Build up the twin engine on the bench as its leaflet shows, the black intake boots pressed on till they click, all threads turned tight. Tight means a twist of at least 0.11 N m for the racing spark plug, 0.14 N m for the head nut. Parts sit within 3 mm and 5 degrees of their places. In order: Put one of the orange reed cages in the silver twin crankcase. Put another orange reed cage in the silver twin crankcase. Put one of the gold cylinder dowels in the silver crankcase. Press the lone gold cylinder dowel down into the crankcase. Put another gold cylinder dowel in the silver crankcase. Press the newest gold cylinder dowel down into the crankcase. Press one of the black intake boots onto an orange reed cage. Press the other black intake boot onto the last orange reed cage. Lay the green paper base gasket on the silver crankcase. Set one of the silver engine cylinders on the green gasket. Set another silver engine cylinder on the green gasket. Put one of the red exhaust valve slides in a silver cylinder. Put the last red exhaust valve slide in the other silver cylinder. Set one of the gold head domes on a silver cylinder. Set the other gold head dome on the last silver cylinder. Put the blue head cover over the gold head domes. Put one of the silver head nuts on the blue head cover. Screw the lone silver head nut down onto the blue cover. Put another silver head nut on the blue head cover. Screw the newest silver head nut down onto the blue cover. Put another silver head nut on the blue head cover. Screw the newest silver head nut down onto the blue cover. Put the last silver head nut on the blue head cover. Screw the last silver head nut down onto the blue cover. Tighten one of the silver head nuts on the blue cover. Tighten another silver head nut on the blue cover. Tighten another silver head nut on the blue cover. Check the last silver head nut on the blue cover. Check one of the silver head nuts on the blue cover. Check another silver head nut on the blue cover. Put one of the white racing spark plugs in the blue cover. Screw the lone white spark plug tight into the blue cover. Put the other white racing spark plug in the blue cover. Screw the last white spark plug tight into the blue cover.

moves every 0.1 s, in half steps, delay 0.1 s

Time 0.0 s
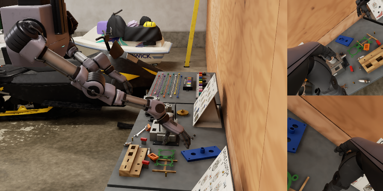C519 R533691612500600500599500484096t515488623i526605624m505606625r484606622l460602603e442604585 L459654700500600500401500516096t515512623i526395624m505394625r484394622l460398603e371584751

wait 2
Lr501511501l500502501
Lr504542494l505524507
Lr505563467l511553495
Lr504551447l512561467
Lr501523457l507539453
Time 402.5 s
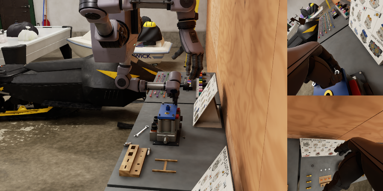C519 R534574541465589530561546435096t515488623i526605624m505606625r484606622l460602603e455516537 L545689750499600500491500400005t516467624i521444626m505449624r488458557l473462552e463641725

L498502498500616498500
L498502498500614498500
L498502498500616500500
L496502498498616500500
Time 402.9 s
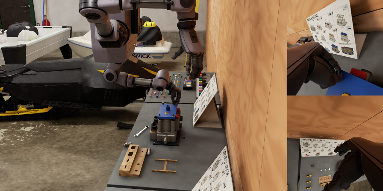C519 R534574541465589530561546435096t515488623i526605624m505606625r484606622l460602603e455516537 L545689750500600501420500440005t515467624i521444626m505449624r488457556l472461551e446635738

L496502500498616500500
L496502500498616500500
L496502500498614500500
L496500502498610500500i499512495l500499500
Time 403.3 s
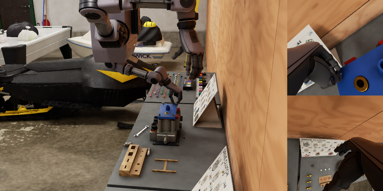C519 R534574541465589530561546435096t515488623i526605624m505606625r484606622l460602603e455516537 L545689750500600501402500520005t515466624i521444627m505448624r488457556l472461551e444621768

L496500502498604502500
L496502500500600502500i499514495
L492502499500600502500
L488502497498602504500
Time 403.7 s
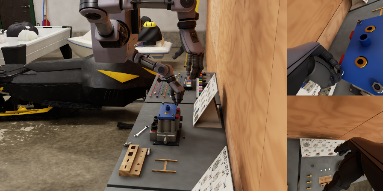C519 R534574541465589530561546435096t515488623i526605624m505606625r484606622l460602603e455516537 L547689751502600502442500582003t514464623i522439628m505452623r488457556l472460551e461606791

L482502495498610506500t502495498i499513495m500498500r500500502l500501501
L476502496498614506500t501503501i500506497m500492502r500501505l500501504
L470504500499584508500t500509503i500499498m500488502r501504507l501503506
L482504505500542504500t502510503i501494499m500489502r500502508l501502506
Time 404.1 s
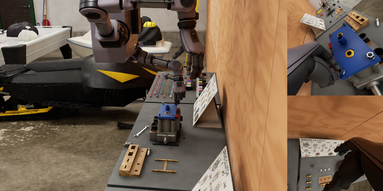C519 R534573541465589529561546435096t515488623i526605624m505606625r484606622l460602603e455516537 L546689749501600499519500598003t511462622i521442626m505444624r488459560l473461555e478615786

L488504505502480504500t504509503i501494500l500501505
L496502502500424502500t503505501
L500502502500396500500t501501500
L498502502500390500500
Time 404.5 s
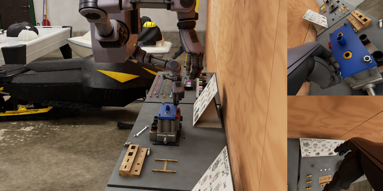C519 R534574541465589530561546435096t515488623i526605624m505606625r484606622l460602603e455516537 L545689750500600501488499599018t516471625i522438625m505438625r489460566l473462559e474611790

L500502498500394498500t499498499
L500502496500396498500t499499500
L500500496500400498500
L500502496500396498500
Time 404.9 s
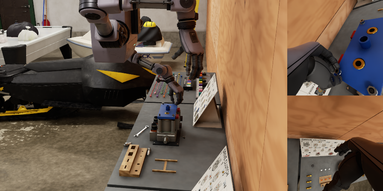C519 R534574541465589530561546435096t515488623i526605624m505606625r484606622l460602603e455516537 L545689750499600500422499563017t514469624i522437625m505438625r489460566l473462560e459606790

L500502498500394496500t501499500
L500502498502392498500
L500502498502386498500i500501500
L502502498502386498500
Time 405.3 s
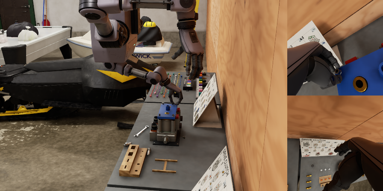C519 R534574541465589530561546435096t515488623i526605624m505606625r484606622l460602603e455516537 L545689750499600500400499490016t515468624i522436625m505438625r489460566l473462560e443622766

L502502498502386500500
L502502498502384500500
L502502498502382500500
L500502500502384500500
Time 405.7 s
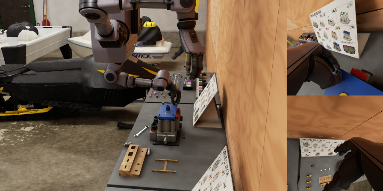C519 R534574541465589529561546435096t515488623i526605624m505606625r484606622l460602603e455516537 L545689750500600499440500420015t515468624i522437625m505438625r489460566l473462560e446635736

L502502500500384502500t500498500i500502500m500502500
L502502498500384502500t501500500i500505500m500505500
L502500498502396502500t501500500m500499500
L500500498502432502500i499505500m500498500
